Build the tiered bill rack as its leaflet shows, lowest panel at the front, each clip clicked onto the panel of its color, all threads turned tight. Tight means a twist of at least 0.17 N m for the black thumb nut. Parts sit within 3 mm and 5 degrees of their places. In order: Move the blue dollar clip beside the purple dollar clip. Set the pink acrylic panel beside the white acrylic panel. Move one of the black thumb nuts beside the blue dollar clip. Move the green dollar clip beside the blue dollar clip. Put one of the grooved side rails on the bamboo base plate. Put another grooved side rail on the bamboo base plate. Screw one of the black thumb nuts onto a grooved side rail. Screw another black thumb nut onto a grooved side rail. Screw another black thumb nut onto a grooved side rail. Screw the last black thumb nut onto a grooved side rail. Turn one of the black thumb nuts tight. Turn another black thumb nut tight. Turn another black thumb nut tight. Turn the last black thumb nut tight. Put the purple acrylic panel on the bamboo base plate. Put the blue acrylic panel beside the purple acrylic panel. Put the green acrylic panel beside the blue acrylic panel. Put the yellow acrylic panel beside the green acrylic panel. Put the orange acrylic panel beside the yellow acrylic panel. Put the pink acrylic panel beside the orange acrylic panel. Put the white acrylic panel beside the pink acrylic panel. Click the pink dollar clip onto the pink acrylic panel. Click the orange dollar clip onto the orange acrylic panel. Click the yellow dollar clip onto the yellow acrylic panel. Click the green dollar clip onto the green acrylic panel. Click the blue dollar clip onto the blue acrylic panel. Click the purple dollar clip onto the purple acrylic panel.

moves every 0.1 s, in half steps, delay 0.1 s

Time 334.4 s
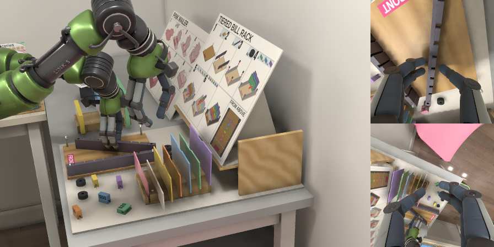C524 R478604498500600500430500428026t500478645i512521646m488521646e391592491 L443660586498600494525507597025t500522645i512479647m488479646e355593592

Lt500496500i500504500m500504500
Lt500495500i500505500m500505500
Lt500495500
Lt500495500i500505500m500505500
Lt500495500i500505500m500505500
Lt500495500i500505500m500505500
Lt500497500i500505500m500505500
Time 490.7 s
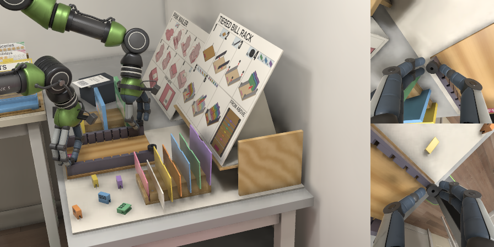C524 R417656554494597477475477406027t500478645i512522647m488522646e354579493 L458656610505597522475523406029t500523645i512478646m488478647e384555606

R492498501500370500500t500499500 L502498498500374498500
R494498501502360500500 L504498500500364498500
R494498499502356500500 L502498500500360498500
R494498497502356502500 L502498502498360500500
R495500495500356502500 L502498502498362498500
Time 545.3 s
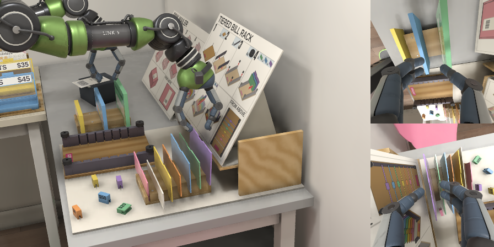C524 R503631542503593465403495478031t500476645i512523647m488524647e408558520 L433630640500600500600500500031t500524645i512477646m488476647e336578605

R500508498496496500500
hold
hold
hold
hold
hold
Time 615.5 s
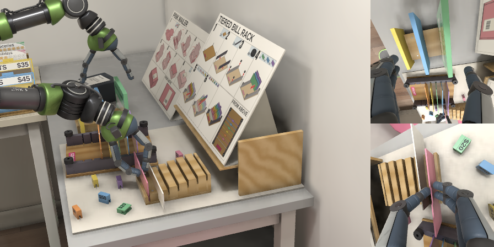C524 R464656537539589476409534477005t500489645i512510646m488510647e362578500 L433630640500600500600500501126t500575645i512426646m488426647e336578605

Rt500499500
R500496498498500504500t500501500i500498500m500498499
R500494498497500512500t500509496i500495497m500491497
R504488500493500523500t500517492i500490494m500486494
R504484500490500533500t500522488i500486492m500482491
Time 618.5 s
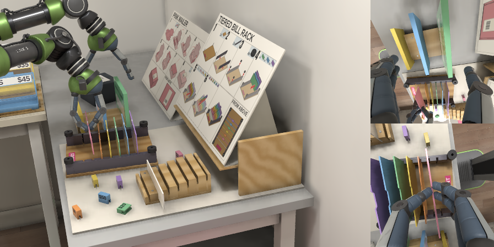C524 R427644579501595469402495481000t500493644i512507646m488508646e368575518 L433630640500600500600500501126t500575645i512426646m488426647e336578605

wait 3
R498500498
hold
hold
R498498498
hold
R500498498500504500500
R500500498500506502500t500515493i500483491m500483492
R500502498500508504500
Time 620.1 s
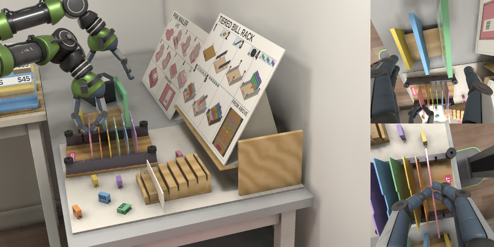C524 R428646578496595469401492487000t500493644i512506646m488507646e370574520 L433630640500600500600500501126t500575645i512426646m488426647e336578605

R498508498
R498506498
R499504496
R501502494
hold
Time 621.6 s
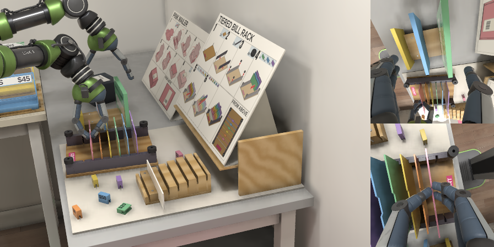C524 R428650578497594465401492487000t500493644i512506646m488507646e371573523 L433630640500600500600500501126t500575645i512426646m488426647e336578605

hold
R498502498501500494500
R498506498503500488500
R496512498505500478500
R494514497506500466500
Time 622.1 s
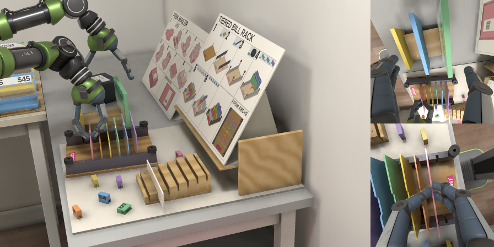C524 R428651578503594466401498487000t500493644i512506646m488507647e369573522 L433630640500600500600500501126t500575645i512426646m488426647e336578605

R492516497509500459500
R492516497510500455500
R492514497509500457500
R494512497509500463500
R496510498505500472500i500486493m500482491
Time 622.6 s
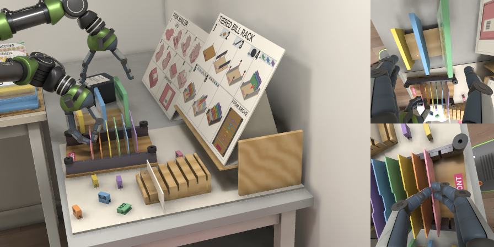C524 R427655578531591472405529488000t500492645i512505645m488508647e364575518 L433630640500600500600500501126t500575645i512426646m488426647e336578605

R498506498504500480500
hold
hold
R500500498
hold
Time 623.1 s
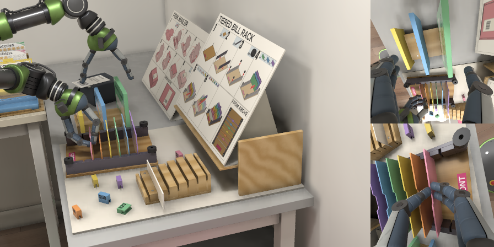C524 R427655578539588474408537488000t500491645i512504645m488509646e363576517 L433630640500600500600500501126t500575645i512426646m488426647e336578605

hold
R498500498t500509496i500494497m500490496
R496496498t500501500i500500501m500499500
R496490498t500499500i500502500m500502500
R498478498t500498500i500503500m500503500
R500456496t500497499i500504499m500504499
R503436490m500503500
R517428476498500504500t500497500i500504500
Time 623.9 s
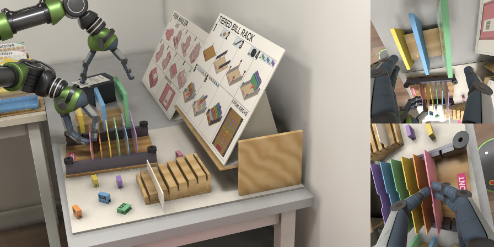C524 R427651578539588473408537489005t500488645i512508645m488512646e362577514 L433630640500600500600500501126t500575645i512426646m488426647e336578605

R535434458497498508500i500504501
R561454433497496512500i500504501
R581478411496494516500i500503501
R595498395496494518500i500502501
R604508388494492519500
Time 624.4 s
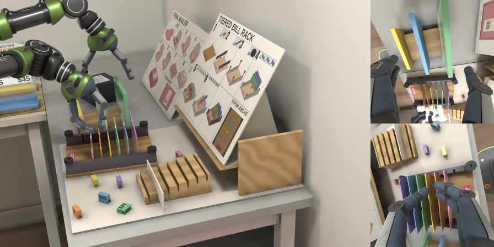C524 R438640566532591472405529485011t500485645i512513646m488513647e361578504 L433630640500600500600500501126t500575645i512426646m488426647e336578605

R607512384494492519500
R607514384494492519500
R607514386496492520500
R602514390496492518500
R591516400496494516500
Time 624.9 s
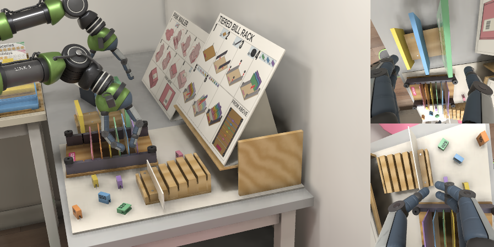C524 R461644541519593470403513479011t500485645i512514646m488513647e367578502 L433630640500600500600500501126t500575645i512426646m488426647e336578605

R574516418497494512500
R551516444497496510500
R530516465
R512512485
R503510494
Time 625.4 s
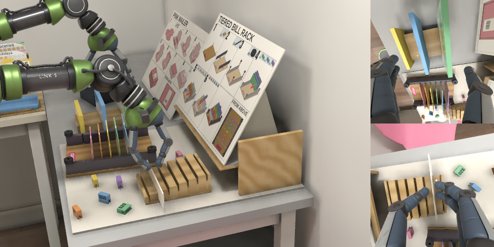C524 R474647527512594468403504476011t500485645i512514646m488513647e374576503 L433630640500600500600500501126t500575645i512426646m488426647e336578605

hold
R498500500
hold
hold
hold
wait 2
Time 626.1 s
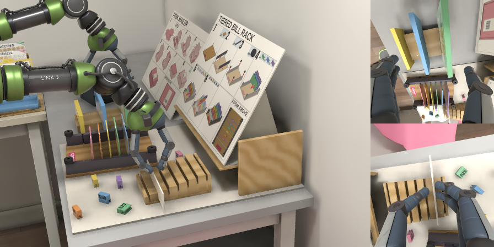C524 R475648526512594468403504476011t500485645i512514646m488513647e375576503 L433630640500600500600500501126t500575645i512426646m488426647e336578605

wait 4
R498502498498500504500
R498508498497498508500
R500514500497498512500
R500520500496498516500
R500522500496500514500
R498522500497500510500
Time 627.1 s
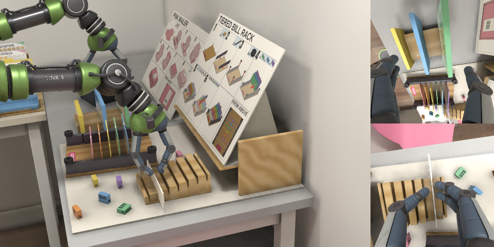C524 R475651526505594466403496475011t500485645i512514646m488513647e380575506 L433630640500600500600500501126t500575645i512426646m488426647e336578605

R496522498
R498520498
R498516498
R498512500
hold
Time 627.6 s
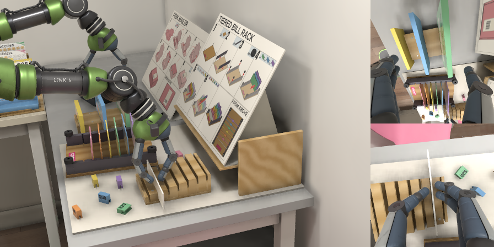C524 R475656526503594465403493475011t500485645i512514646m488513647e382574507 L433630640500600500600500501126t500575645i512426646m488426647e336578605

hold
hold
hold
Rt500505500i500495500m500495500
hold
Rt500505500i500495500m500494500
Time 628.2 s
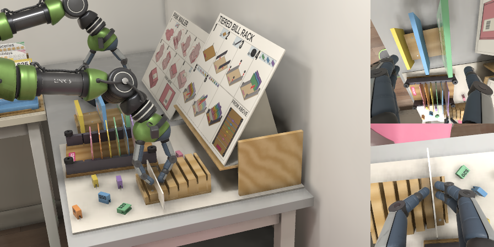C524 R474657526503594465403493475005t500488645i512511647m488511647e382574507 L433630640500600500600500501126t500575645i512426646m488426647e336578605

Rt500505500i500495500m500494500
Rt500505500i500495500m500495500
Rt500503499i500497499m500497499
Rt500511494i500492496m500491495
Rt500518489i500486492m500485491
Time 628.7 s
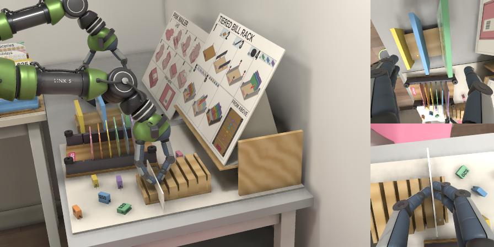C524 R474657526503594465403493475000t500491646i512508647m488508648e382574507 L433630640500600500600500501126t500575645i512426646m488426647e336578605

R498494498t500520488i500485492m500484491
R498484500i500484492m500484492
R494464503t500519490
R489436509
R475412523500502502500t500518490
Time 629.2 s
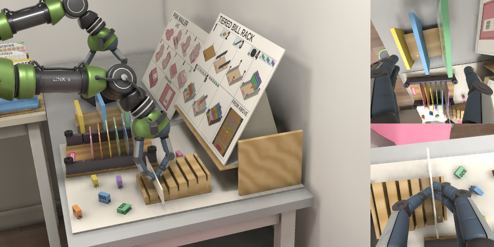C524 R474653527503594465403493475000t500493644i512507646m488507646e381574506 L433630640500600500600500501126t500575645i512426646m488426647e336578605

R457398541502504502500
R434404562
R414424580502504502500
R400450593
R393474600501504504500
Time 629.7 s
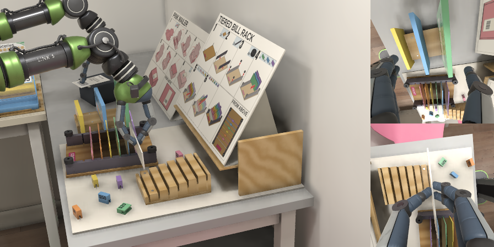C524 R460633541501594466403493477000t500493644i512507646m488507646e371577506 L433630640500600500600500501126t500575645i512426646m488426647e336578605

R389490603501504504500
R388496605501504504500
R388500605502504502500
R388502605502504502500
R395512598502506502500
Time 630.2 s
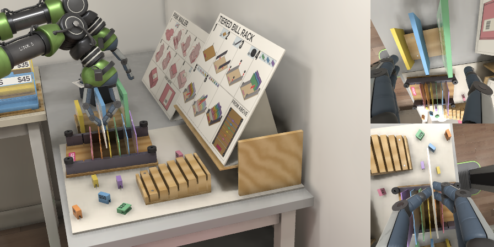C524 R436632564498594467403491479000t500493644i512507646m488507646e367577510 L433630640500600500600500501126t500575645i512426646m488426647e336578605

R409524586501506504500
R432542562
R457558539
R478562517502502502500
R491554505
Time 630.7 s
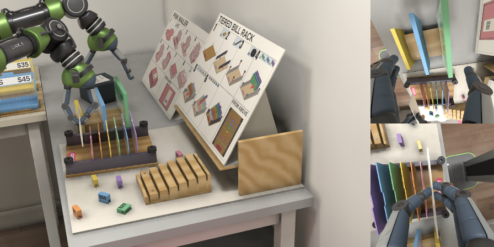C524 R422640577496594467402490482000t500493644i512507646m488507646e366576516 L433630640500600500600500501126t500575645i512426646m488426647e336578605

R496536500
R498522498
hold
hold
hold
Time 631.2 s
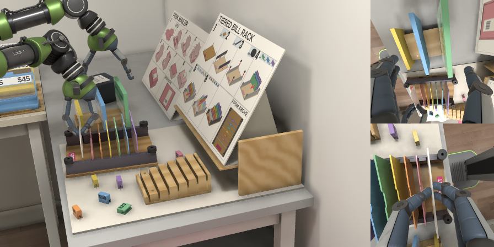C524 R421647577495595468402489483000t500493644i512507646m488507646e367575517 L433630640500600500600500501126t500575645i512426646m488426647e336578605

R498500498
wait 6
R500500498
R502504498
R502506498
R502506498
R500506500
R498506500
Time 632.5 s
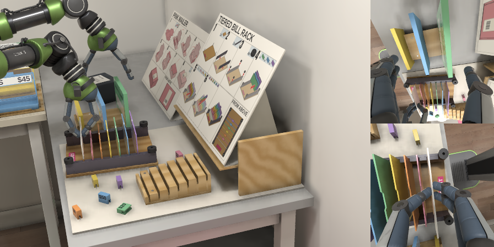C524 R422648577495595468402489483000t500493644i512507646m488507646e367575518 L433630640500600500600500501126t500575645i512426646m488426647e336578605

R498506498
R498506498
R499504496
R499502494
R499502494
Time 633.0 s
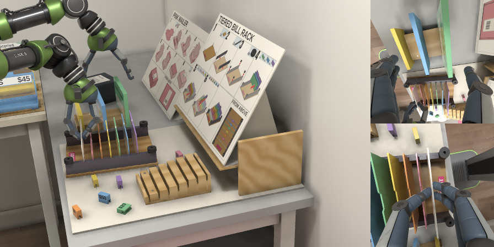C524 R422650577495595468402489482000t500493644i512507646m488507646e367575518 L433630640500600500600500501126t500575645i512426646m488426647e336578605

R501502494
R500504498498500500500
R498506498496500500500
R498506500494500499500
R498506500
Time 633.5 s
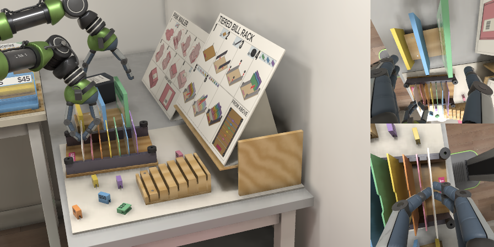C524 R422651577495594466402489483000t500493644i512507646m488507646e368575519 L433630640500600500600500501126t500575645i512426646m488426647e336578605

R498506502496500500500
Rt500517491i500483492
hold
hold
hold
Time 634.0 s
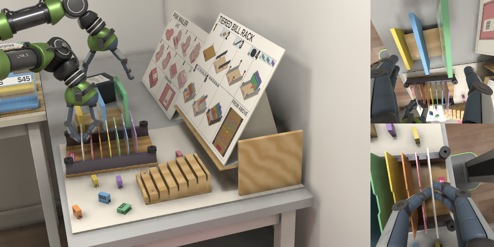C524 R422652577496593464402489483000t500493644i512507646m488507646e368574520 L433630640500600500600500501126t500575645i512426646m488426647e336578605

R498504498501500494500
R498508498501500488500
R494512497505500476500
R494514497506500466500
R492514497509500457500
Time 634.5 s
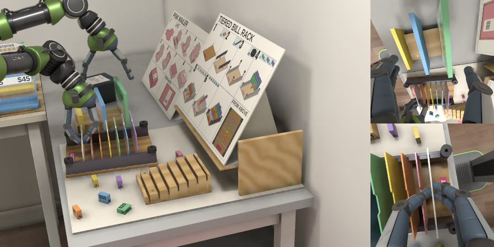C524 R422653577504594465401498483000t500493644i512507646m488507646e367575519 L433630640500600500600500501126t500575645i512426646m488426647e336578605

R492516497510500453500
R492514497510500455500
R494514499509500461500
R496510500508500471500i500486493m500483492
R498506500504500480500
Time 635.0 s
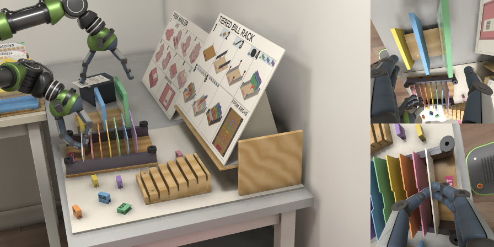C524 R421657577535589472406531484000t500491645i512505645m488507646e361576515 L433630640500600500600500501126t500575645i512426646m488426647e336578605

hold
R500502498
hold
hold
hold
R500498496t500515493i500491496m500487495
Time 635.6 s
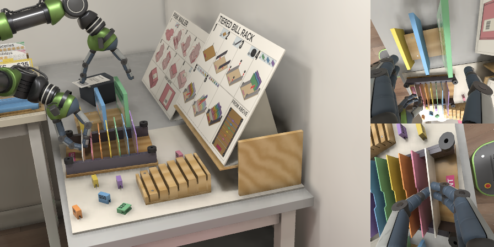C524 R421657577539588473408535484000t500491645i512505645m488507646e361576515 L433630640500600500600500501126t500575645i512426646m488426647e336578605

R499496496t500505498i500497499m500495499
R499488496t500499500i500501500m500501500
R499476496502506500500t500498500i500502500m500502500
R502452496510514503500t500497500i500503500m500503500
R509430495519528506500t500497500i500504500m500504500
R521406494531544510500t500497499
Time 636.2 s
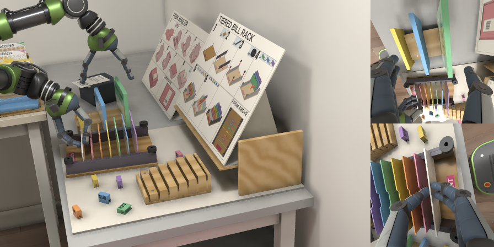C524 R421654577537589473407535487003t500488646i512507646m488510647e360577513 L433630640500600500600500501126t500575645i512426646m488426647e336578605

R533394494541558513500i500504500
R547396492544570516500i500504501
R562408489546576516500m500501500
R576428489547580514500i500503501
R588448489545582512500t500500501
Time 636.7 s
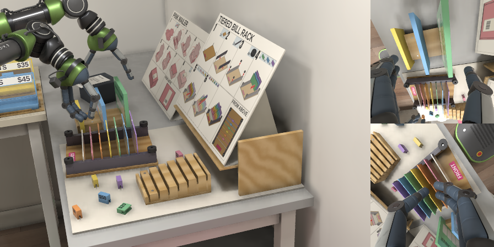C524 R430631576518598491412520543011t500485645i512512646m488513647e365576513 L433630640500600500600500501126t500575645i512426646m488426647e336578605

R596470488541582509500
R604482489539582509500
R608492487537584507500
R610496487535584506500
R608498487532586506500
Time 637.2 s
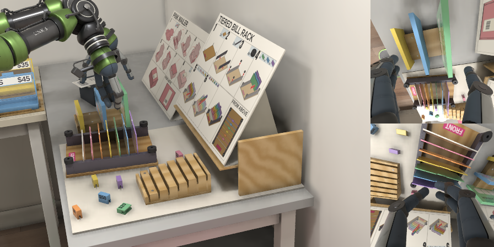C524 R450626575512599512449496586012t500485646i512513647m488514647e376573518 L433630640500600500600500501126t500575645i512426646m488426647e336578605

R608498487529586508500
R604498489527588507500
R600500490525592509500
R590500491523594511500
R578498491521594511500
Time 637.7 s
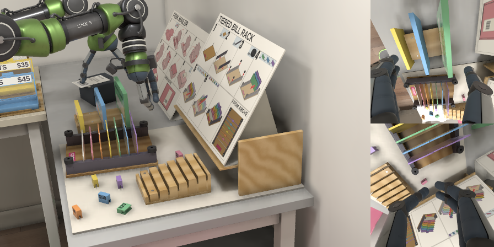C524 R476626573520595524521472594012t500485646i512514647m488514647e400561526 L433630640500600500600500501126t500575645i512426646m488426647e335578605

R560496491517586512500
R541494493513576512500
R525494495509558509500
R512496497505540507500
R504496499504520502500
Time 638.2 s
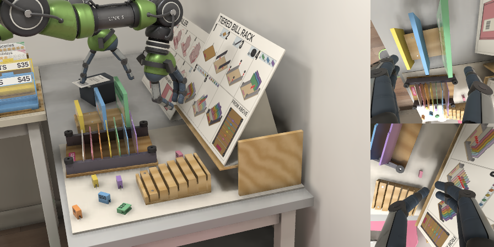C524 R487626572526594521570467563012t500485646i512514647m488514647e412551528 L433630640500600500600500501126t500575645i512426646m488426647e335578605

hold
R496498498502502500500
hold
hold
R498500498
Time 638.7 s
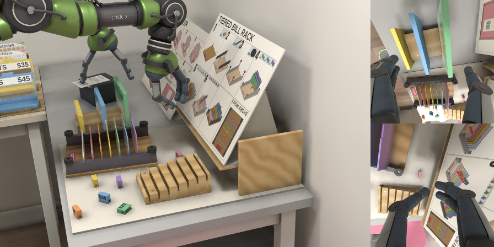C524 R487626572526594521575467558012t500485646i512514647m488514647e412551527 L433630640500600500600500501126t500575645i512426646m488426647e335578605

R498502498
R498508498e506502503 L498496498e504510502
R498514498e506512503 Le506518503
R498524498e506522503 Le506528503
R498528500e504528502 Le508532503
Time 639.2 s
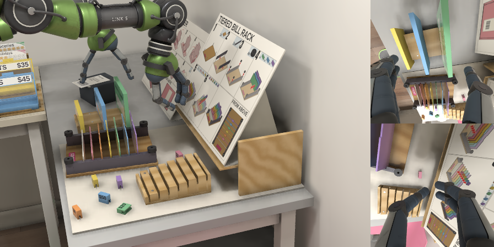C524 R488628572526594521574467558012t500485646i512514647m488514647e413553528 L433630640500600500600500501126t500575645i512426646m488426647e336580605

R498536500e504534502 Le508538503
R496540500e504540502 Le510542503
R496546498e504542502 Le511546505
R496548498e504544502 Le511546505
R498550498e506544503 Le513546506
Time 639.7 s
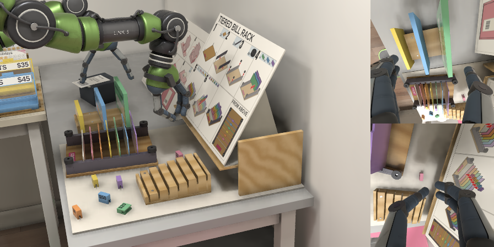C524 R487637572526594521574467558012t500485646i512514647m488514647e412563528 L433630640500600500600500501126t500575645i512426646m488426647e337589606

R498548498e506544503 Le515548506
R498546498e506544503 Le515548506
R498544498e504546502 Le517546508
R498540498e504542502 Le517542508
R498534498e504536502 L498500500e515536506
